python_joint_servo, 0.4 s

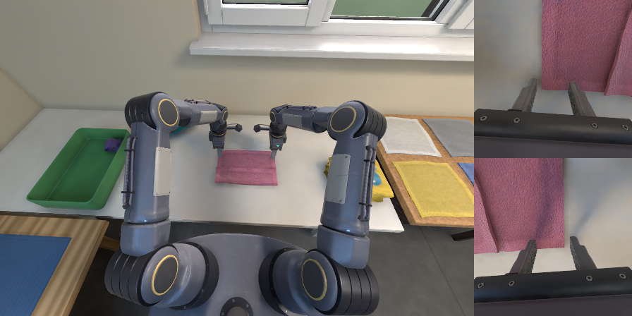R joints 0 62 9 70 -34 58 -65, 580 -141 26, -5 -1 -100, 100 1 -5, 50. L joints -8 62 0 71 -24 56 -65, 575 110 27, -5 0 -100, -100 -1 5, 48. Torso joints 525. Base. Head 3 55. Camera 47 3 728, 57 3 -82, 5 -100 0
right.servo_j([-0.008, 1.076, 0.155, 1.229, -0.587, 1.010, -1.127])
right.gripper.move(0.050)
left.servo_j([-0.145, 1.087, 0.008, 1.231, -0.427, 0.969, -1.135])
left.gripper.move(0.048)
torso.move(0.525)
base.move(0.000, 0.000, 0.000)
head.move(0.051, 0.960)

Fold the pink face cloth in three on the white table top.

right.servo_j([-0.008, 1.083, 0.153, 1.228, -0.588, 1.004, -1.126])
left.servo_j([-0.144, 1.095, 0.007, 1.228, -0.428, 0.963, -1.135])
